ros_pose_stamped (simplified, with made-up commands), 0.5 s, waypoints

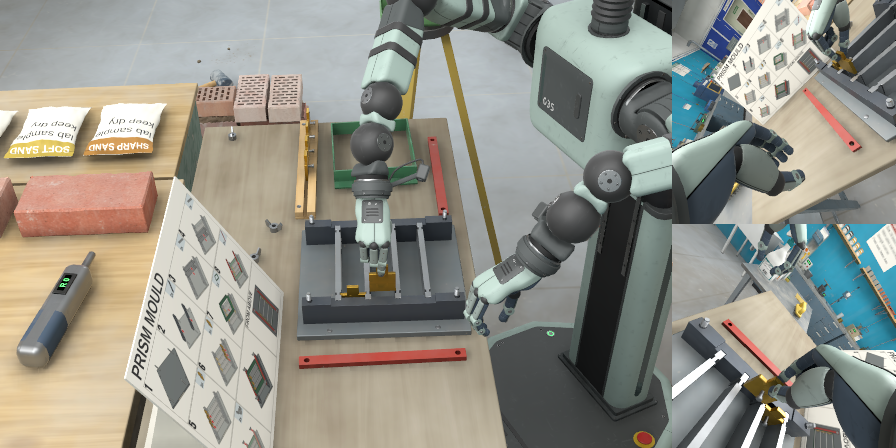R 544 116 106, 2 6 -100, 45 89 6, 0, tips 12 34 105, 13 47 106, 6 38 52, -8 36 47. L 467 330 148, 1 0 -100, -98 19 -1, 22, tips 13 -22 105, 17 -57 105, 3 -56 105, -11 -57 102. Base. Camera 996 1094 1065, -28 -73 -63, -92 40 -5
right_pose: {position: {x: 0.5441, y: 0.1155, z: 0.1063}, orientation: {x: 0.234, y: 0.972, z: 0.032, w: 0.003}}
right_gripper: {position: 0.0000}
right_thumb: {thumb_x: 0.0122, thumb_y: 0.0339, thumb_z: 0.1046}
right_index: {index_x: 0.0134, index_y: 0.0474, index_z: 0.1056}
right_middle: {middle_x: 0.0056, middle_y: 0.0378, middle_z: 0.0525}
right_ring: {ring_x: -0.0084, ring_y: 0.0363, ring_z: 0.0470}
left_pose: {position: {x: 0.4669, y: 0.3299, z: 0.1479}, orientation: {x: -0.637, y: 0.770, z: -0.003, w: 0.002}}
left_gripper: {position: 0.0217}
left_thumb: {thumb_x: 0.0126, thumb_y: -0.0223, thumb_z: 0.1046}
left_index: {index_x: 0.0174, index_y: -0.0568, index_z: 0.1054}
left_middle: {middle_x: 0.0034, middle_y: -0.0564, middle_z: 0.1054}
left_ring: {ring_x: -0.0108, ring_y: -0.0572, ring_z: 0.1022}
base: {forward: 0.0000, left: 0.0000, turn_left: 0.000}

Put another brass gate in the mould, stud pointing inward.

right_pose: {position: {x: 0.5438, y: 0.1157, z: 0.1004}, orientation: {x: 0.235, y: 0.972, z: 0.033, w: 0.003}}
right_thumb: {thumb_x: 0.0152, thumb_y: 0.0459, thumb_z: 0.1006}
right_index: {index_x: 0.0154, index_y: 0.0345, index_z: 0.1007}
right_middle: {middle_x: 0.0056, middle_y: 0.0377, middle_z: 0.0523}
right_ring: {ring_x: -0.0084, ring_y: 0.0364, ring_z: 0.0470}
left_pose: {position: {x: 0.4667, y: 0.3298, z: 0.1480}, orientation: {x: -0.637, y: 0.771, z: -0.003, w: 0.002}}
left_gripper: {position: 0.0215}
left_thumb: {thumb_x: 0.0124, thumb_y: -0.0223, thumb_z: 0.1046}
left_middle: {middle_x: 0.0032, middle_y: -0.0560, middle_z: 0.1054}
left_ring: {ring_x: -0.0108, ring_y: -0.0571, ring_z: 0.1022}
